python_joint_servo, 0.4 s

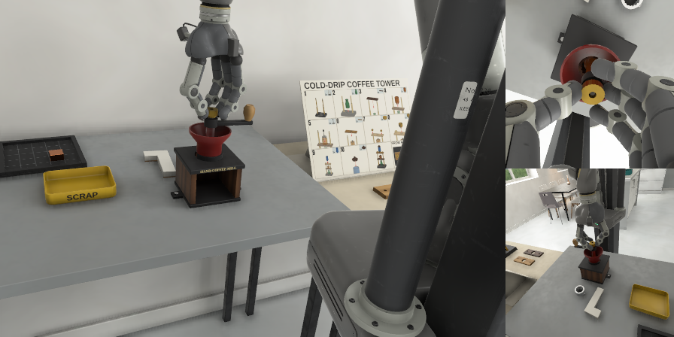R joints -33 17 3 99 -22 76 70, 482 302 203, 0 0 -100, 58 -82 0, 20, tips 0 -20 174, 30 10 174, 0 24 178, -30 11 174. Torso joints 668. Camera -400 409 491, 88 -21 -43, -19 -98 9
arm.servo_j([-0.579, 0.288, 0.048, 1.729, -0.390, 1.330, 1.216])
arm.gripper.move(0.020)
arm.move_thumb(0.000, -0.020, 0.174)
arm.move_index(0.030, 0.010, 0.174)
arm.move_middle(0.000, 0.024, 0.178)
arm.move_ring(-0.030, 0.011, 0.174)
torso.move(0.668)

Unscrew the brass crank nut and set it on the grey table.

arm.servo_j([-0.477, 0.290, 0.162, 1.728, -0.425, 1.330, 0.413])
arm.gripper.move(0.006)
arm.move_thumb(0.000, -0.011, 0.172)
arm.move_index(0.030, 0.013, 0.175)
arm.move_middle(0.000, 0.015, 0.175)
arm.move_ring(-0.030, 0.014, 0.175)
